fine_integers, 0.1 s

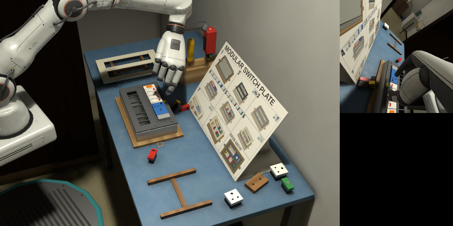R 608 -206 133, -24 12 -96, -58 -81 4, 32, tips 21 30 177, 22 103 178, 9 62 106, -14 57 94, -30 55 85. Base. Camera -160 -1231 1155, 45 59 -67, 79 -61 -1
60823,-20562,13329,-29230,9435,4216,3160,2105,2975,17668,2183,10335,17842,868,6194,10576,-1399,5682,9417,-3015,5543,8472,0,0,0

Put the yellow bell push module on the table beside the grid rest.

62613,-22069,8949,-30282,5882,5048,3180,2118,2950,17670,2163,10345,17838,834,6214,10547,-1406,5682,9425,-2950,5532,8424,0,1,0
